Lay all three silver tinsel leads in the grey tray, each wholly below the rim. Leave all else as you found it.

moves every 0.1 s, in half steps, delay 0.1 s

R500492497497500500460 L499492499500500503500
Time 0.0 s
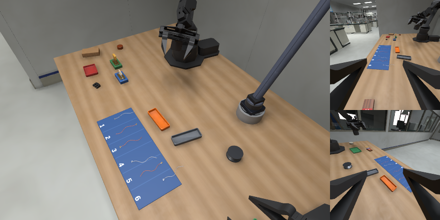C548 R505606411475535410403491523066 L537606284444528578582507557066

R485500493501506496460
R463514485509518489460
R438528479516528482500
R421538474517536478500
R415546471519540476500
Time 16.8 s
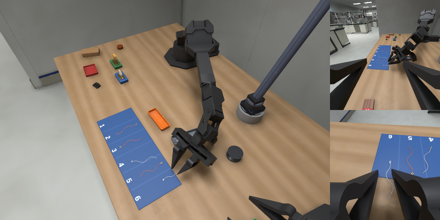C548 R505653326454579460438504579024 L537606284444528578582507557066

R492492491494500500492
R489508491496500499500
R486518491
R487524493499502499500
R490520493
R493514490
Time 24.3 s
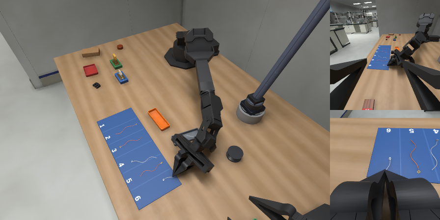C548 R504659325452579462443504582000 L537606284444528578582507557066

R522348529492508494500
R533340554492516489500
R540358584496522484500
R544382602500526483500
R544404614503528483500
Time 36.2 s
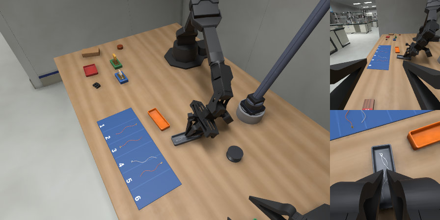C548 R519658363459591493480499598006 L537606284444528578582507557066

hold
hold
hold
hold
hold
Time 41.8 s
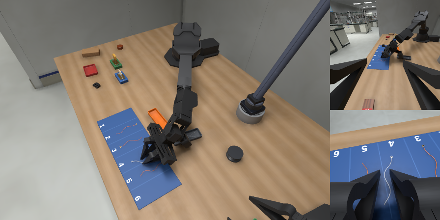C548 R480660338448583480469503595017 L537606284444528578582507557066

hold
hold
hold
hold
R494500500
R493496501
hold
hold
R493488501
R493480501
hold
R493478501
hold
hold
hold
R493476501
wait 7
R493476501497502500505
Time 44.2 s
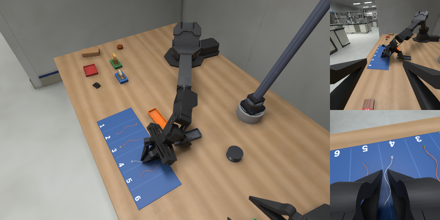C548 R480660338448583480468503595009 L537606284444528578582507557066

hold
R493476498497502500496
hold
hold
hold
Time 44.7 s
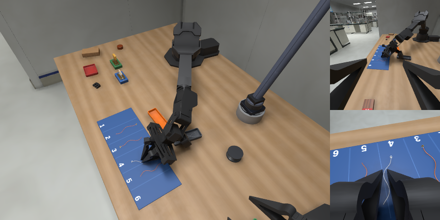C548 R480660339448584481468502595008 L537606284444528578582507557066

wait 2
R493478496
R493480496496500501497
hold
R493480496
hold
R496476496
R496450493493500501500
R500420492492500500500
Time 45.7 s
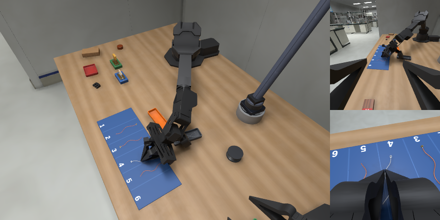C548 R479660339448584481468502595001 L537606284444528578582507557066

R514388497
R534360503490500498500
R562344515487500496500
R584352532490502493500
R601378552493504490500
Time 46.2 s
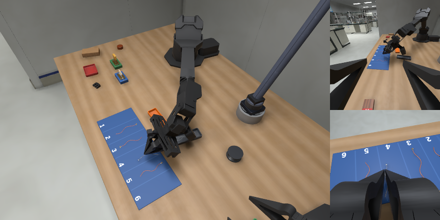C548 R484650342450585483469501595001 L537606284444528578582507557066

R610398564496504490500
R615416569494504491500
R615426569494504491500
R607438564494502491500
R596448555
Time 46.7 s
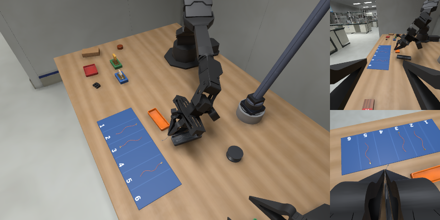C548 R505642354455588487472500596001 L537606284444528578582507557066

R580458545492500494500
R565466535
R545466520
R527464507
hold
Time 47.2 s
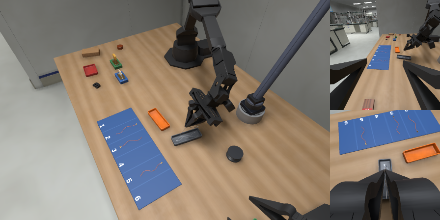C548 R518643363457590488473499596001 L537606284444528578582507557066

R504458496489500497500
R503456494
hold
hold
hold
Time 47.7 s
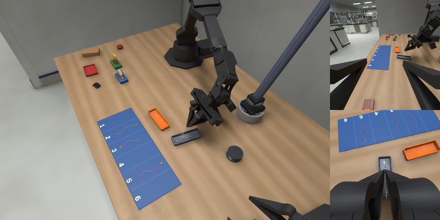C548 R519643363458590488472500596001 L537606284444528578582507557066

hold
hold
hold
hold
hold
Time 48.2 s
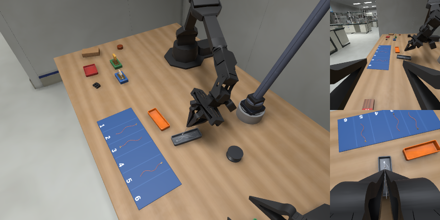C548 R519643363458590488472500596001 L537606284444528578582507557066

hold
hold
hold
R490466496490498498500
R480480497
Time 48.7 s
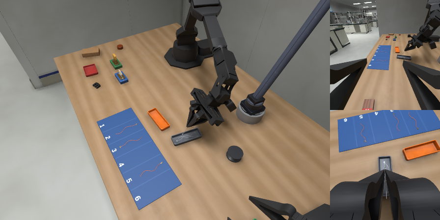C548 R519643363458590488472500596001 L537606284444528578582507557066

R473496498493500498500
R476504498
R487512498496500499500
R499524499
R504530496499502499500
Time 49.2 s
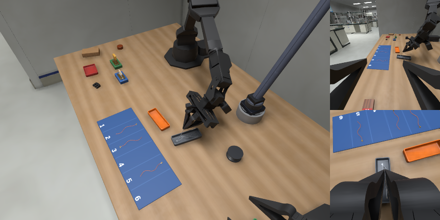C548 R516647363459590487472501596001 L537606284444528578582507557066

R504534490499502499500
R507528485
R507522479496500499500
R507514476
R505508479494498500507
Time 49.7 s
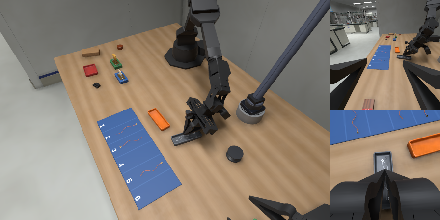C548 R517655363460591489473500596001 L537606284444528578582507557066

R503502483
hold
R502490487494500500500
R502488487
hold
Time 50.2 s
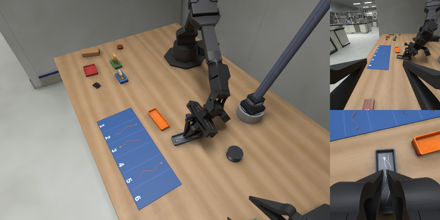C548 R517657362460591488473500596006 L537606284444528578582507557066

hold
hold
hold
hold
hold
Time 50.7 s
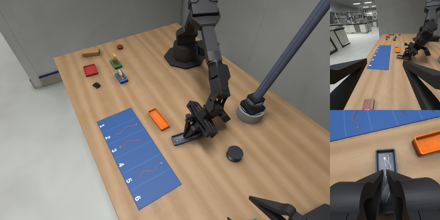C548 R517657361460591488473500596006 L537606284444528578582507557066

hold
hold
hold
hold
hold
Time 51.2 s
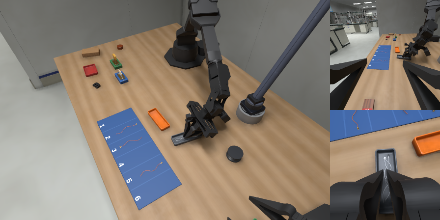C548 R517657361460591488473500596006 L537606284444528578582507557066

hold
hold
hold
hold
hold
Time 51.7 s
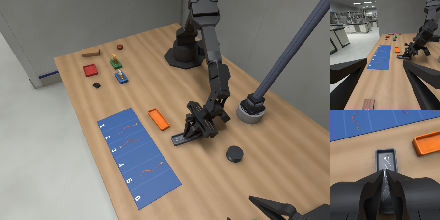C548 R517657361460591488473500596006 L537606284444528578582507557066

hold
hold
hold
hold
hold
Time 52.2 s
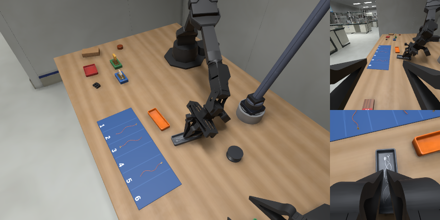C548 R517657361460591488473500596006 L537606284444528578582507557066

hold
hold
hold
hold
hold
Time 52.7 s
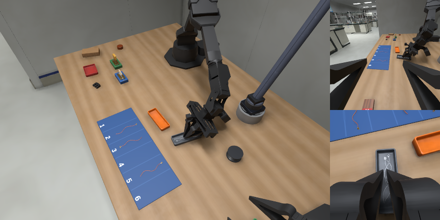C548 R517657361460591488473501596006 L537606284444528578582507557066

hold
hold
hold
R503464492494500500500
R502440493492498500500
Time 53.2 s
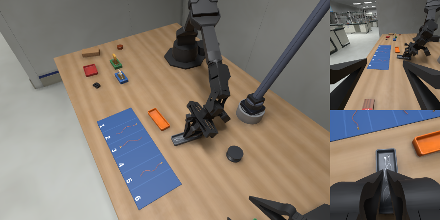C548 R517657361460591488473501596006 L537606284444528578582507557066

R496416501489492506500
R487392510484486513500
R477386520479478521500
R470396527476470527540
R466410531473464529540
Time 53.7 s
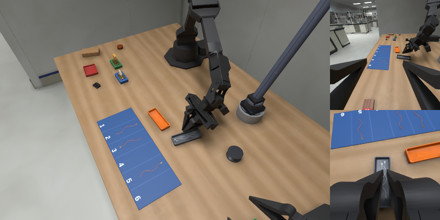C548 R515649364455588483466501594006 L537606284444528578582507557066

R464420532473462529540
R463426531473460527540
R463430531474458525533
R463432531474456522500
R464434532474456519500
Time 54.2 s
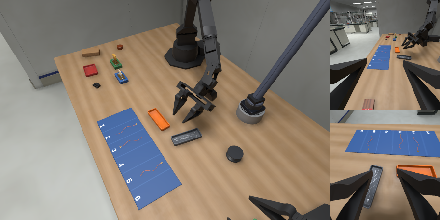C548 R508641371447575461443502582050 L537606284444528578582507557066

R464436532477454517500
R468438534477456514500
R476448527481464510500
R484456518
hold
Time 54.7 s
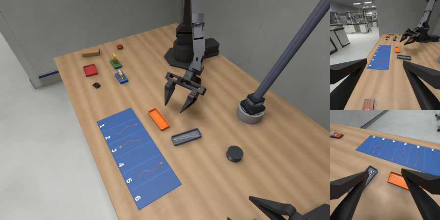C548 R502636378454565440422504563060 L537606284444528578582507557066

hold
hold
R499470499493498501500
hold
hold
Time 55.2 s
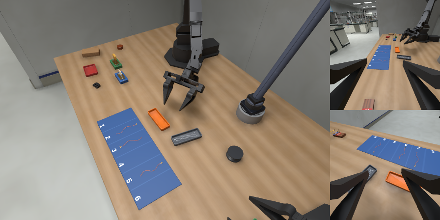C548 R501635379456565438421503561060 L537606284444528578582507557066

hold
hold
hold
hold
hold
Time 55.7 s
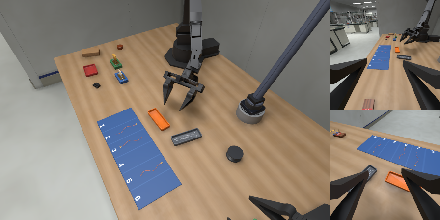C548 R501635379456565438421503561060 L537606284444528578582507557066

done
